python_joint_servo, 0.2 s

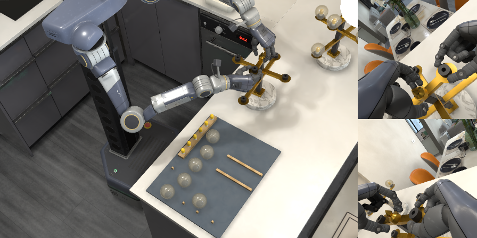R joints 18 48 -58 79 54 -27 68, 619 99 255, 8 97 -25, 100 -8 0, 17, tips 15 25 124, 15 69 126, 6 43 74, -10 41 66, -22 40 59. L joints 36 79 -63 80 58 -80 24, 617 175 262, -1 0 -100, -98 22 1, 33, tips 15 -23 124, 24 -71 125, 6 -71 125, -10 -40 66, -22 -39 60. Torso joints 704. Base. Camera 1045 -1074 1614, -34 49 -80, 87 49 -8
right.servo_j([0.321, 0.842, -1.018, 1.380, 0.941, -0.468, 1.194])
right.gripper.move(0.017)
right.move_thumb(0.015, 0.025, 0.124)
right.move_index(0.015, 0.069, 0.126)
right.move_middle(0.006, 0.043, 0.074)
right.move_ring(-0.010, 0.041, 0.066)
right.move_little(-0.022, 0.040, 0.059)
left.servo_j([0.631, 1.385, -1.106, 1.405, 1.021, -1.401, 0.419])
left.gripper.move(0.033)
left.move_thumb(0.015, -0.023, 0.124)
left.move_index(0.024, -0.071, 0.125)
left.move_middle(0.006, -0.071, 0.125)
left.move_ring(-0.010, -0.040, 0.066)
left.move_little(-0.022, -0.039, 0.060)
torso.move(0.704)
base.move(0.000, 0.000, 0.000)

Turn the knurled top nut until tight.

right.servo_j([0.321, 0.843, -1.019, 1.377, 0.943, -0.467, 1.191])
right.move_middle(0.006, 0.044, 0.075)
right.move_little(-0.021, 0.040, 0.059)
left.servo_j([0.551, 1.417, -1.161, 1.424, 0.823, -1.549, 0.884])
left.gripper.move(0.016)
left.move_thumb(0.016, -0.032, 0.123)
left.move_index(0.023, -0.066, 0.125)
left.move_middle(0.006, -0.065, 0.124)
left.move_ring(-0.010, -0.040, 0.065)
